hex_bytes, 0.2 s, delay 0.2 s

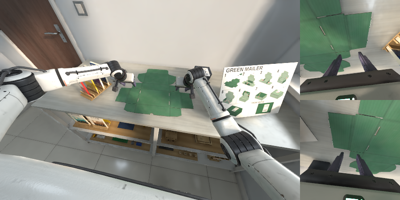R 219 477 517, 7 83 55, -99 0 12, 52. L -149 475 564, 7 83 55, -99 0 12, 69. Base. Head 11 49. Camera 1314, 0 75 66, 100 0 0

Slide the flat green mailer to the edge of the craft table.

7C079F8DE800800800FFF7C986D8D38068137FEFFF800800800800800
